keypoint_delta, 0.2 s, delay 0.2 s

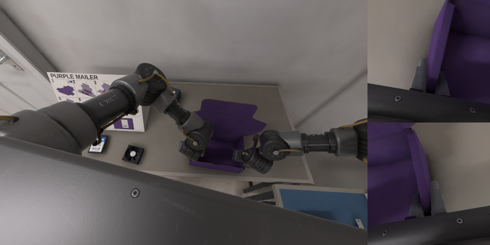R 274 717 243, 7 91 41, 99 -1 -16, 8. L 42 728 277, 5 93 36, 99 1 -16, 9. Base. Camera 1551, 0 86 51, 100 0 0

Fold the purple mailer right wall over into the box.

R497517500507500500498499501 L501510499488497511505496508 B500500500
